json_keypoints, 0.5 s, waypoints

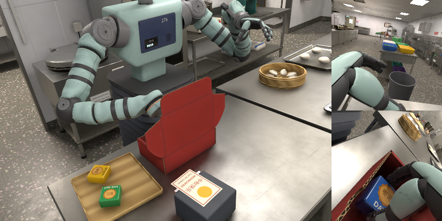R 355 -131 37, -1 7 -100, 1 100 7, 53, tips 13 4 105, 17 69 105, 3 70 105. L 472 106 342, 43 -76 -49, -90 -37 -22, 81, tips 13 10 103, 18 -89 104, 3 -89 105. Base. Camera 988 -640 591, -71 50 -49, 62 78 -10
{"right": {"points": [355.8, -140.0, 156.9, 354.5, -167.6, 34.5, 355.2, -95.0, 39.8], "thumb": [12.8, 4.1, 104.8], "index": [17.1, 69.3, 105.3], "middle": [3.4, 69.7, 105.3]}, "left": {"points": [421.0, 197.4, 400.8, 426.7, 87.9, 330.6, 517.7, 124.7, 352.9], "thumb": [12.7, 10.3, 103.3], "index": [17.8, -89.0, 104.3], "middle": [3.4, -89.5, 105.3]}, "base": [0.0, 0.0, 0.000]}

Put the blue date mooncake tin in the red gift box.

{"right": {"points": [355.1, -139.9, 147.0, 354.2, -160.2, 25.2, 354.7, -102.4, 29.3], "thumb": [12.8, 20.2, 103.8], "index": [17.1, 59.3, 104.4], "middle": [3.4, 64.7, 104.4]}}
